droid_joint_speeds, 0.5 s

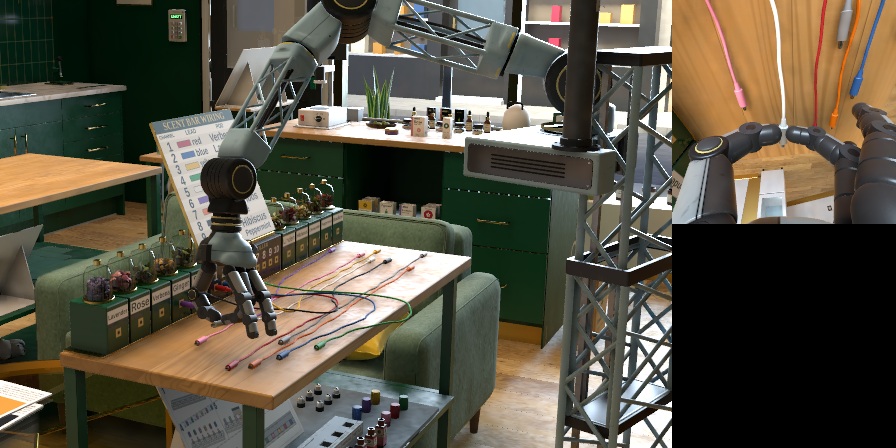R joints -34 70 37 88 -47 33 -101, 417 670 942, -11 17 -98, -98 -18 7, 4, tips 0 -15 158, 30 97 175, 0 12 160, -30 98 175. Torso joints 753. Base. Camera -1015 1937 1569, 65 -73 -22, -74 -67 2

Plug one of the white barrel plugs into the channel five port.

[0.27, -0.25, 0.07, 0.22, 0.30, 0.06, 0.29, 1.00, 0.000, 0.007, -0.005, 0.000, 0.000, 0.000, 0.000, -0.012, -0.009, 0.000, -0.003, -0.001, 0.000, 0.000, 0.000, 0.000]
